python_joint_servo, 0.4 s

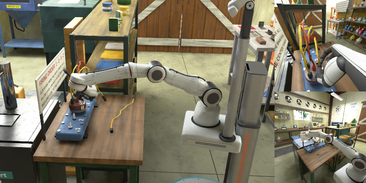R joints -22 59 42 -85 113 120, 823 81 169, 51 -28 -81, -48 -87 -1, 4, tips 27 48 154, 29 83 157, 9 64 89, -14 61 79, -31 59 72. Torso joints 529. Base. Camera 121 1640 1007, 20 -88 -43, -97 -23 2
arm.servo_j([-0.386, 1.024, 0.732, -1.480, 1.979, 2.089])
arm.gripper.move(0.004)
arm.move_thumb(0.027, 0.048, 0.154)
arm.move_index(0.029, 0.083, 0.157)
arm.move_middle(0.009, 0.064, 0.089)
arm.move_ring(-0.014, 0.061, 0.079)
arm.move_little(-0.031, 0.059, 0.072)
torso.move(0.529)
base.move(0.000, 0.000, 0.000)

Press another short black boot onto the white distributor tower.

arm.servo_j([-0.385, 1.013, 0.775, -1.457, 1.937, 2.070])
arm.gripper.move(0.000)
arm.move_thumb(0.029, 0.066, 0.147)
arm.move_index(0.030, 0.064, 0.146)
